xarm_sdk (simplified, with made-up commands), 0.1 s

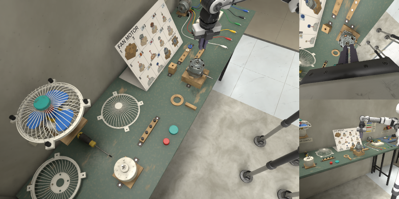R 739 52 223, 0 0 -100, -72 -70 0, 8. Base. Camera 548 732 913, 31 -39 -87, -84 -53 -6
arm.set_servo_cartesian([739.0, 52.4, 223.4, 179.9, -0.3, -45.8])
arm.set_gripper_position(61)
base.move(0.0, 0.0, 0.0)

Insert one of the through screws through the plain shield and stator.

arm.set_servo_cartesian([716.8, 91.2, 200.6, 179.9, -0.1, -45.8])
arm.set_gripper_position(0)
